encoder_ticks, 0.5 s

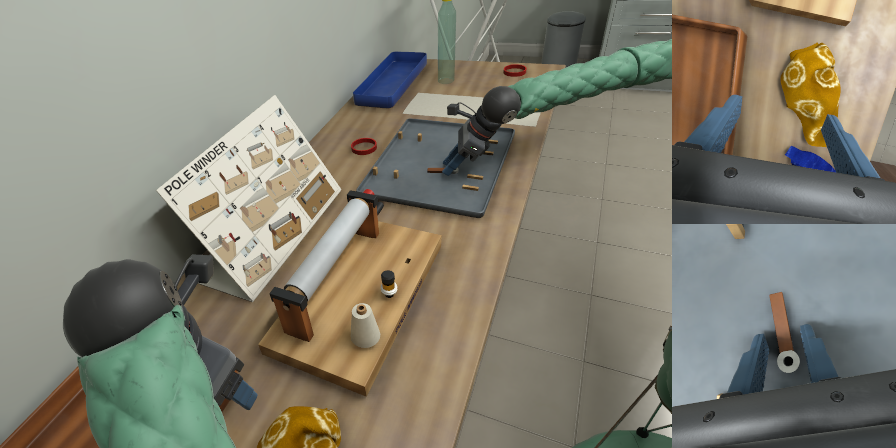R joints 82 59 -87 120 -114 58 34, 761 -209 24, 48 31 -82, 53 -85 0, 34. L joints 138 95 -111 113 106 -102 -53, 546 622 258, 18 -22 -96, -96 -26 -12, 82. Torso joints 523. Base. Camera 182 702 732, 59 -50 -63, -72 -68 -13
2981,2724,1062,3411,750,2712,2432,34,3623,3131,786,3332,3251,889,1449,82,523,0,0,2048

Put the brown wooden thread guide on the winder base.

2981,2723,1062,3410,751,2713,2432,0,3623,3131,786,3332,3251,889,1449,82,523,0,0,2048
